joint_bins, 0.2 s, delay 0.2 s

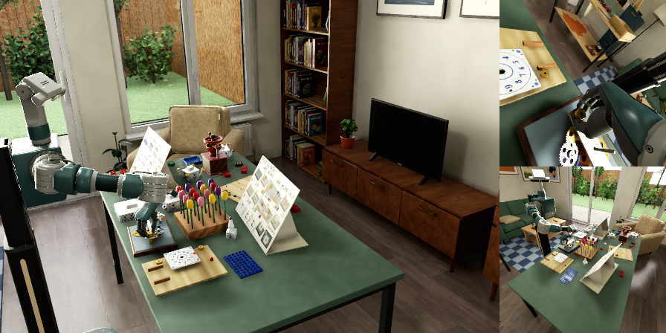R joints 79 25 -106 98 103 -97 -135, 379 -67 839, 0 1 -100, -88 -48 -1, 20, tips 15 29 124, 24 64 125, 6 62 125, -10 40 60, -22 39 54. Torso joints 706. Base. Camera 90 -1713 1787, 39 84 -38, 90 -43 -4

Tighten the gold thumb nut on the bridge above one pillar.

129 130 128 124 137 133 139 40 128 128 128 128 128 128 128 129 128 128 128 128 128 128 128 127 128 128 128
